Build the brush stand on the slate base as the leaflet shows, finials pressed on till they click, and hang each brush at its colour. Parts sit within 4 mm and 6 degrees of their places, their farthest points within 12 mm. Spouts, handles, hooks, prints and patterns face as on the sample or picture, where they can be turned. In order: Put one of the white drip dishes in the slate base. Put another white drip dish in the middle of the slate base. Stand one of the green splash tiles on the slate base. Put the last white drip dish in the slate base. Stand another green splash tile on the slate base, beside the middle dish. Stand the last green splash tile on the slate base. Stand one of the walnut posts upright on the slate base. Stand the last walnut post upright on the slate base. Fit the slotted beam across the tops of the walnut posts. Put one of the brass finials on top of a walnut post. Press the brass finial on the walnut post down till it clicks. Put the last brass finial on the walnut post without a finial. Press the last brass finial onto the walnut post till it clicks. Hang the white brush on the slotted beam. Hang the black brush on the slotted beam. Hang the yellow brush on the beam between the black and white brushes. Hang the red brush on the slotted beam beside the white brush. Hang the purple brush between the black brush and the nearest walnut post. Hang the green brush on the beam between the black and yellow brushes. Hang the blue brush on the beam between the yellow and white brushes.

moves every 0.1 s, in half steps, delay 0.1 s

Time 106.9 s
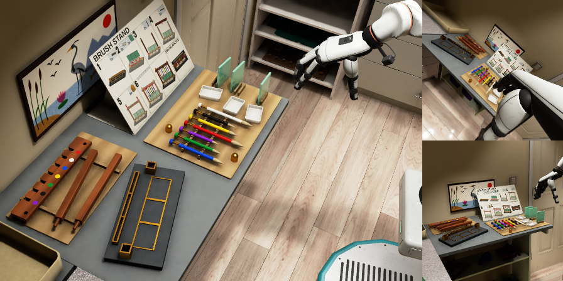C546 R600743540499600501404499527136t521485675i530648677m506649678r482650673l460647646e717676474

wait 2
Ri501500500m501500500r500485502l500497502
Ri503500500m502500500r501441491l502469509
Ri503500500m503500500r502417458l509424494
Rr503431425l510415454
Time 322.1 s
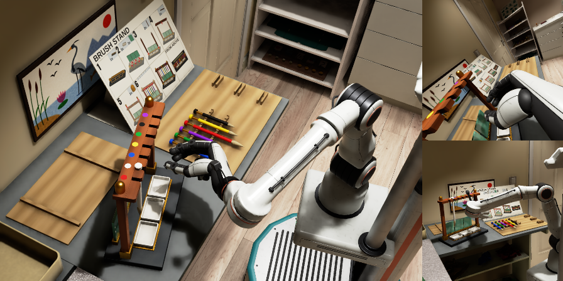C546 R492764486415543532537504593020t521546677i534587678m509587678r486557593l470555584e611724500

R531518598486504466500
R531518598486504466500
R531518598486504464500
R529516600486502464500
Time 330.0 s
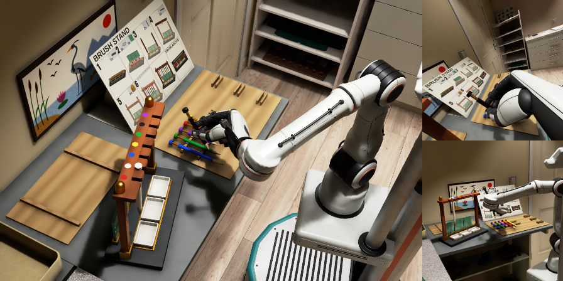C546 R508767515424552538545500589005t521552677i534578678m509579678r486561579l469560572e628718518

R482476432516498535500
R481476434517498533500
R480476431517498533500
R478476431516500535500
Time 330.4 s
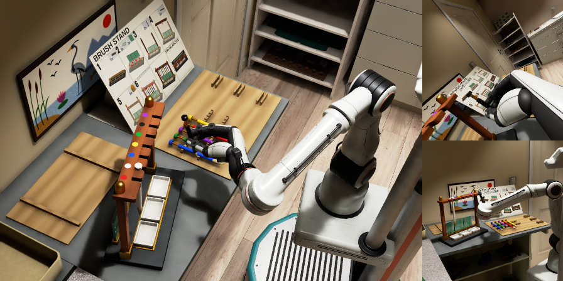C546 R504760499414526543544500590005t521552677i534578678m509579678r486561579l469560572e620720510

R475476436518500535500
R455484456514500526500
R435490478510498517500
R439496497506498510500
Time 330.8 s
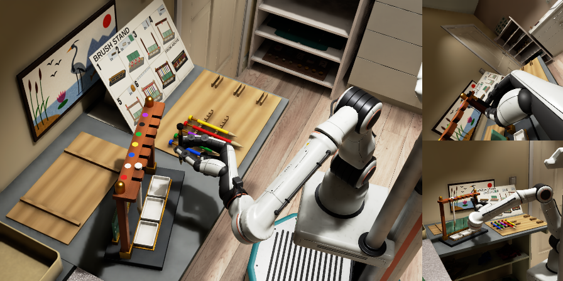C546 R496754487410502545545500590005t521552677i534578678m509579678r486561579l469560572e610725498

R459500506
R480500507
hold
hold
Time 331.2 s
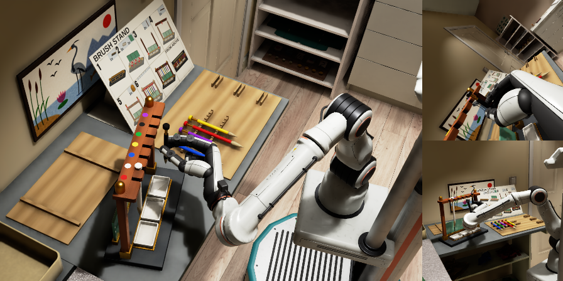C546 R488754487410499544544500590005t521552677i534578678m509579678r486561579l469560572e603728494

hold
hold
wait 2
R501498504
hold
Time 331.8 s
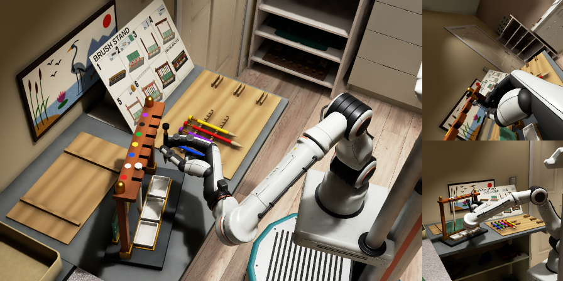C546 R488754487410499544544499590005t521552677i534578678m509579678r486561579l469560572e604728495

hold
hold
R495502505496500501500
R486502507492500500500
R478500507
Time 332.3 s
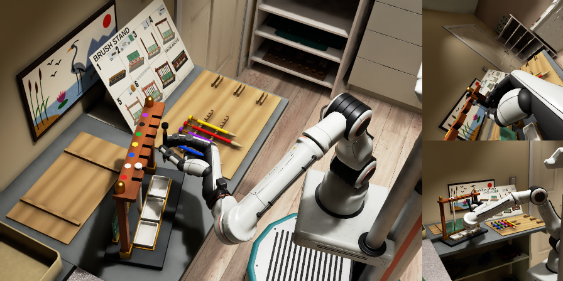C546 R486754488410500544544501590005t521552677i534578678m509579678r486561579l469560572e603728495

R474500506t504531488m498485492
R474500506
R478500505
R485500502
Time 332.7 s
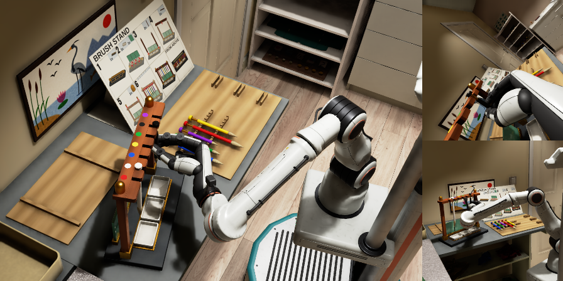C546 R480755489410501544544503590005t521552677i534578678m508578678r486561579l469560572e600729494

R491502502
hold
hold
R503498503
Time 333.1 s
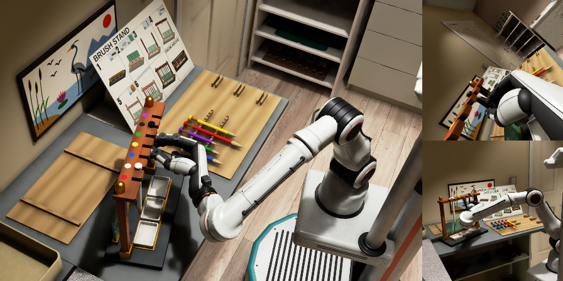C546 R478755489410501544544502590005t521552677i534578678m508578678r486561579l469560572e598730493

hold
hold
R501500502t503524492i497487495m500489495
Rt501508498i499496499m500496499
R502500500t500499500i500501500m500501500
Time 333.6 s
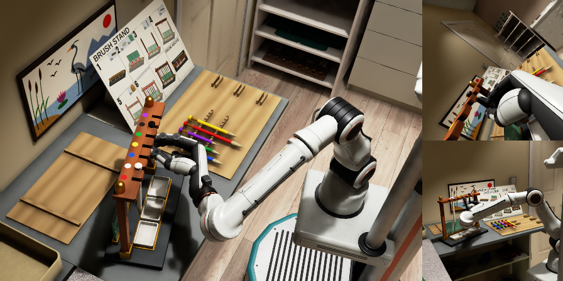C546 R478756489410501544544502590006t521551677i534578678m509579678r486561579l469560572e599730493

Rt500499500i500501500
Rt500499499i500502499m500502499
Rt500499500i500502500m500502500
Rt500495500i500507500m500506500r500499502l500499502
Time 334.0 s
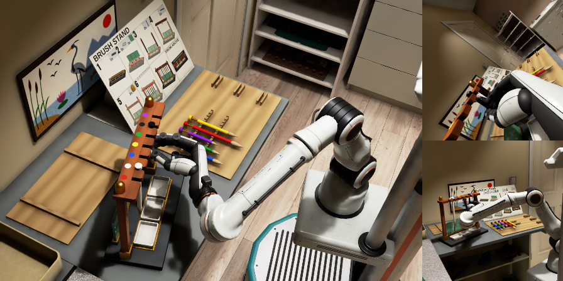C546 R478756489410501544544502590011t521549677i534581678m509581678r486561579l469560572e598730493

R505498503t500495500m500506500r501496504l500500504
R518498500t500498500r500498508l500498505
R533498500498500500500r500499506l501497508
R545502511496500493500r500500504l501498505
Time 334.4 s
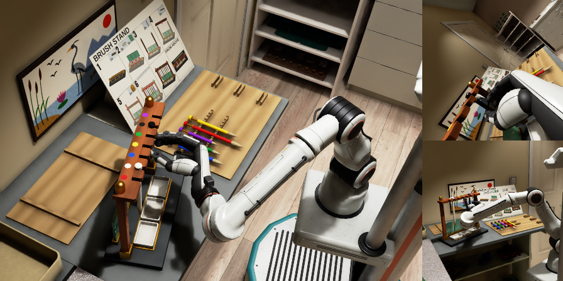C546 R481756489410501544544503590021t521545677i534587678m509587678r486557586l468558577e599730494

R549506528492500484500r500500503
R542510545488500474500r500500503l501500502
R531512557483500467500r500500503
R526516562484500465500r500500503l500500502
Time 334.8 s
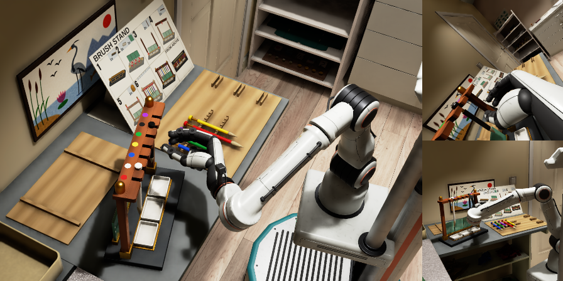C546 R490759496411517543544503590021t521545677i534587678m509587678r486558590l469557582e608725500

R526516560483502467500r500500503l500499502
R526516562483502467500
R526514562484500465500l501499501
R524516562484500465500
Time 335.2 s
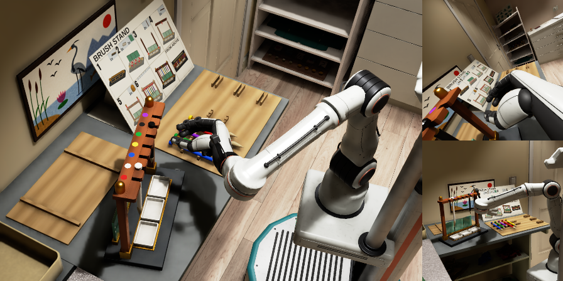C546 R496764509419543539544503590021t521546677i534587678m509587678r486557593l469556584e617720510

R524516562483502467500
R524516562483502467500
R524516562485500468500
R524518563485500468500
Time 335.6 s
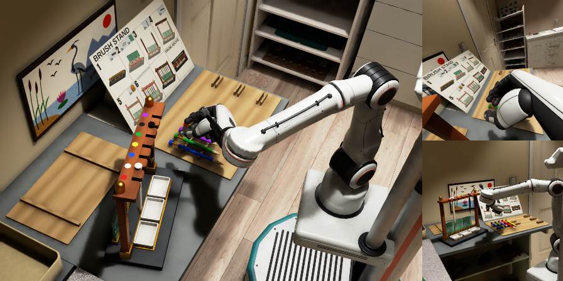C546 R502770522433567532545503589021t521546677i534587678m509587678r486557593l470555585e623719516

R522518563485500468500
R522518563483502467500
R522518563483502467500
R522520563485500468500
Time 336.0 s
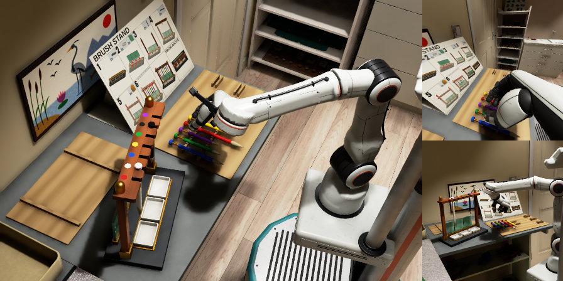C546 R507775535452585522545503589021t521546677i534587678m509587678r486557593l470555585e626718519

R522520563487500468500
R522522563486500466500
R520522563485500468500
R520524563485502468500
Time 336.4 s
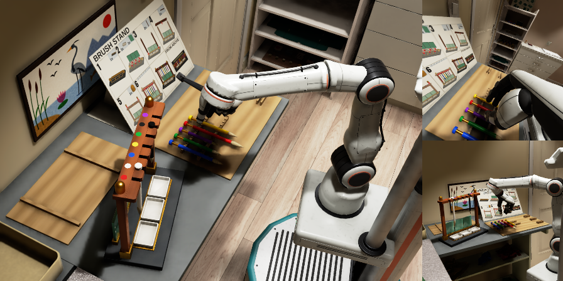C546 R513781548475596510545502589021t521546677i534587678m509587678r486557593l470555585e622719520

R520528561487502468500
R516542551490500473500
R514550536492500482500
R507546520497500489500
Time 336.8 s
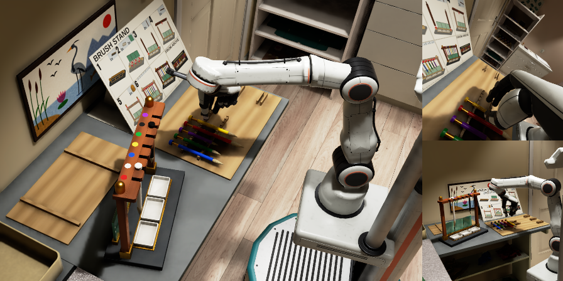C546 R518789559496600500546502589021t521546677i534587678m509587678r486557593l470555585e614720522

R504532507
R502516500
hold
hold
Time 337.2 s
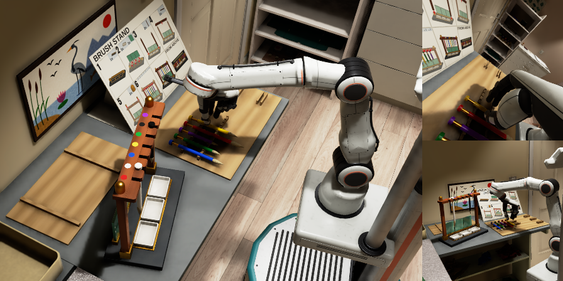C546 R519795561499600499546501589021t521546677i534587678m509587678r486557593l470555585e611721523

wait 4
R502498499
hold
hold
R502498500
hold
R502500500t500502500i500498500m500498500
R503510503t501505498i499497499l500500499
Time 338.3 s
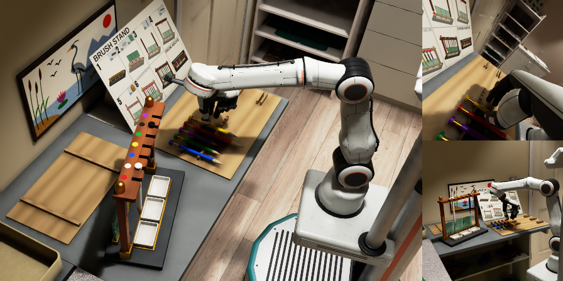C546 R519795560499600500546501589021t521546677i534587678m509587678r486557593l470555585e611721523

R507520504t500502500i500498500l501500500
R505528503l501500500
R503530503
R502530500502500500500
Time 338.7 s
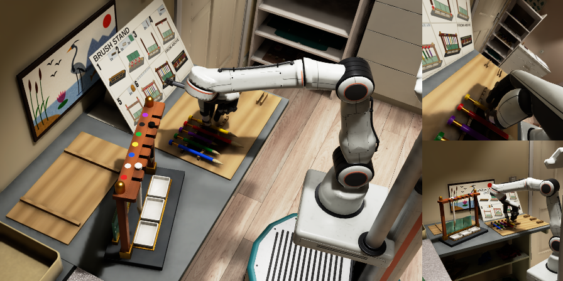C546 R519799561499600500546501589016t521548677i534585678m509585678r486557593l470555584e611721523

R502522500
R502510500
Rt500498500
Rt500497500
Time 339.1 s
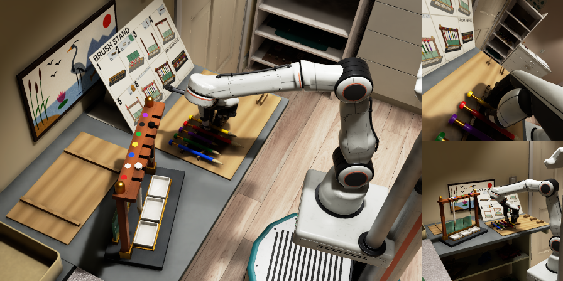C546 R519804561499600500546500589014t521550677i534585678m509585678r486557593l470555584e610721523

hold
hold
Rt500497501
Rt500496501
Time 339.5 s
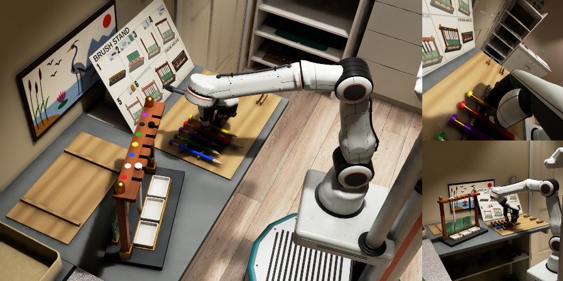C546 R519804561499600500546500589015t521549676i534585678m509585678r486557593l470555584e610721523

hold
Rt500500501i500496500m500498500
Rt500503500i500494499m500495500
Rt500504500i500494499
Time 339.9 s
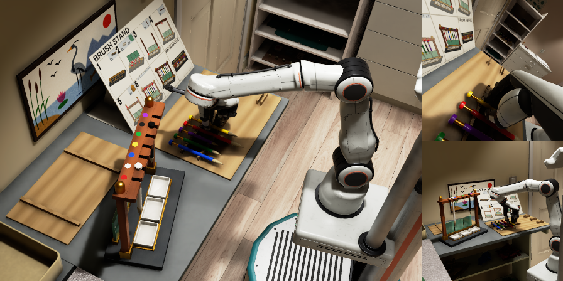C546 R519804561499600500546500589013t521549677i534583678m509584678r486557593l470555584e610721523

Rt500505500i500494500m500495500
Rt500501500i499500500m501500500
Rt501512496i498495498m500495497r500500498l500500498
Rt502523491i497490495m499490494r500500496l500500496
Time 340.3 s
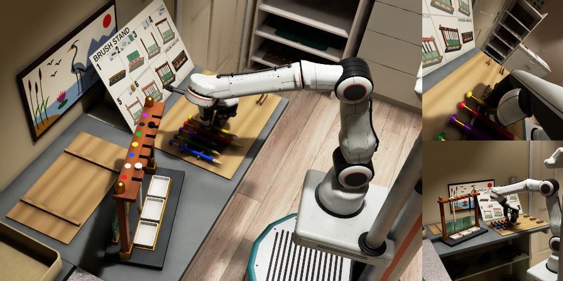C546 R519804561499600500546500589009t521551677i534580679m509581678r486557593l470555584e610721523

Rt504530488i497485494m499486493r500500496
R502496500r500500496l501501496
R502482500i497485494r500500496l501501496
R502462499500500502500r500500496
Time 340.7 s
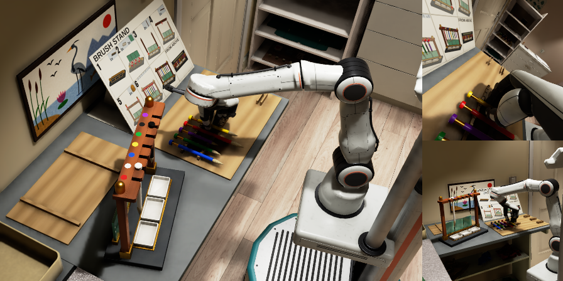C546 R519803561499600500546500589006t521553676i533580678m509580677r486557588l470556579e610721523

R501440488501500506500r500501496l500501497
R498428473505500512500r499501496l500501497
R494438449511500521500
R493458428513498530500r499501497l500501497
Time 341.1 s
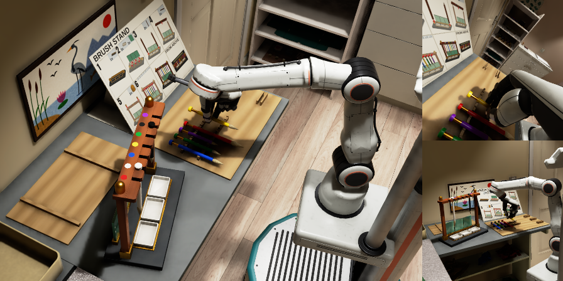C546 R518790557492600503546501589006t521553676i533580678m509580677r486558583l470558575e615720522

R491466420516498535500
R491468418516498535500
R489470419514498534500t503528489r500502498l500501499
R489470419514498536500
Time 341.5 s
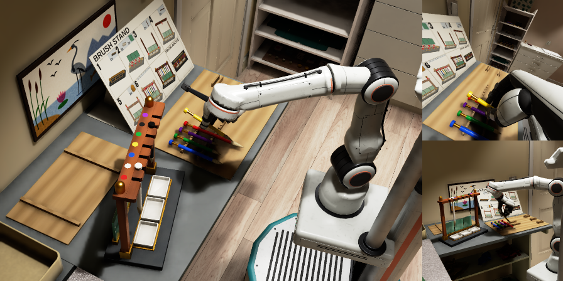C546 R515783540467593515545501589006t521553676i533580678m509580677r486559581l469558573e625718520

R489472421514496536500
R489472421514496534500
R489472421514498534500
R489474421514498534500
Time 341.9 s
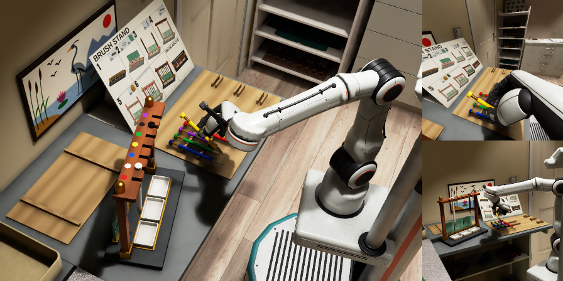C546 R510775522443578525543502590006t521553676i533580678m509580677r486560580l469559572e629718519

R486474422514496534500
R486474422514496534500
R484476422514496534500
R484476422514496536500
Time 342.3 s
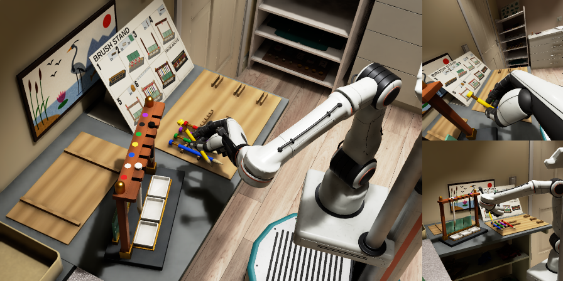C546 R506768505425557532540502591006t521553676i533580678m509580677r486560580l469559572e625719515

R484476424514498536500
R484476424516498535500
R482476423516496535500
R481476425516496535500
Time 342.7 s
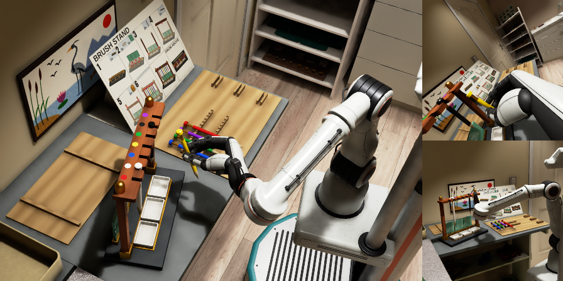C546 R502762487412531536538501592006t521553676i533580678m509580677r486560580l469559572e618721506

R481476425516498537500
R475478428516498535500
R453484449512496528500
R436490476508498518500
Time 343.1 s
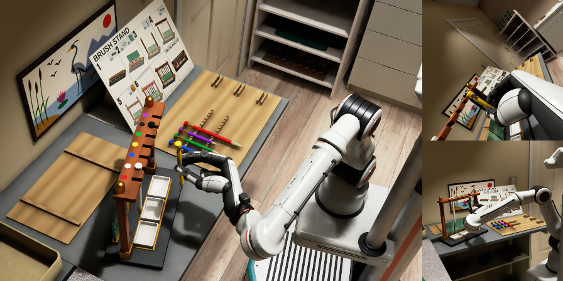C546 R496755471407504537537500593006t521553676i533580678m509580677r486560580l469559572e609726493

R441496498
R459500506
R482500508
R495500505
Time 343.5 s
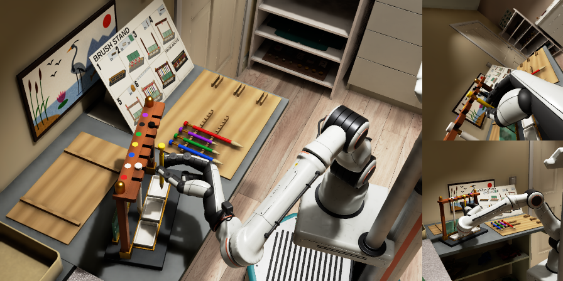C546 R485754469407498537537500593006t521553676i533580678m509580677r486560580l469559572e601732487

hold
hold
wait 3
R501498504
hold
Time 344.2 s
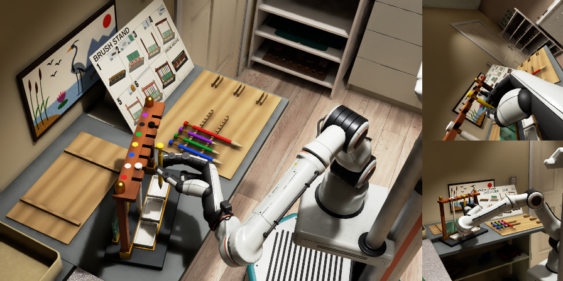C546 R485754470407498536536500593006t521553676i533580678m509580677r486560580l469559572e601732487

hold
hold
R493500504496498501500
R484502504492498500500
R478500507494498501500
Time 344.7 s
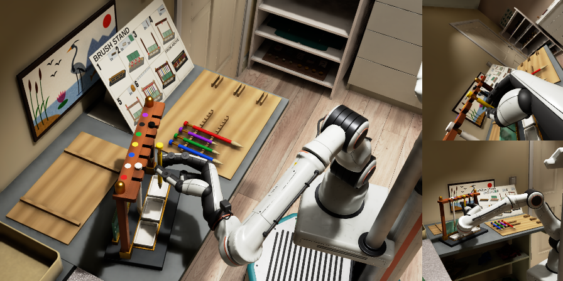C546 R484754470407498536536501593006t521553676i533580678m509580677r486560580l469559572e601732487

R474498506
R474498506
R478498505
R486500505
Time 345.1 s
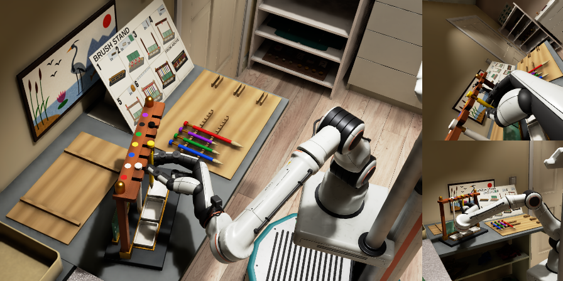C546 R478754471406499535535504594006t521553676i533580678m509580677r486560580l469559572e598733487

R491502504
hold
hold
hold
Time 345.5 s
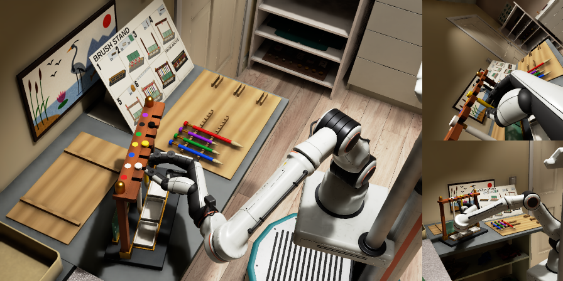C546 R476755471406499535535504594006t521553676i533580678m509580677r486560580l469559572e597734486

hold
R502500500t502522492i499489496m499490496r500501500
R501502502t501507498i500496499m499496499
Rt500499500i500501500m500501500r500499500
Rt500499500i499501500r500499500
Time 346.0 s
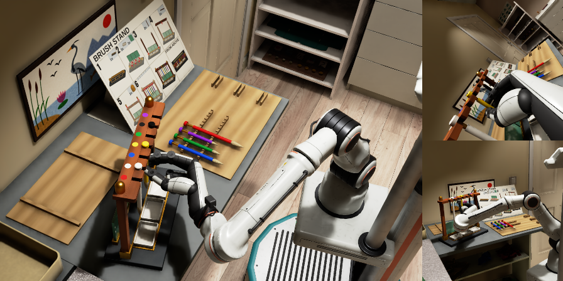C546 R476756471406499535535504594006t521553676i534580678m509581678r486561580l469559572e597734486

Rt500499500i499502500m500502500
Rt500498500i499502500m500502500
Rt500496500i500505500m500505500r500500502l500499502
R506498501t500496500r500497504
